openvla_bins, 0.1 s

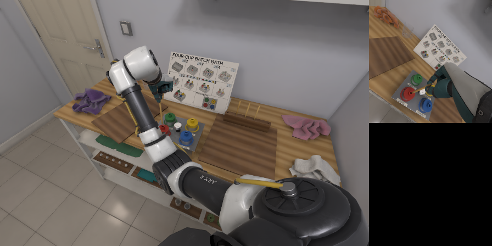R -100 -97 671, 0 71 70, 27 -68 68, 0, tips 15 40 125, 16 58 126, 7 44 68, -10 41 60, -21 40 54. Base. Head -37 45. Camera 695, 0 -71 -70

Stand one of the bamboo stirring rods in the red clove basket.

129 131 131 129 127 129 0 128 128 128 128 128 128 128 128 128 128 128 128 128 128 128 128 128 128 128 128
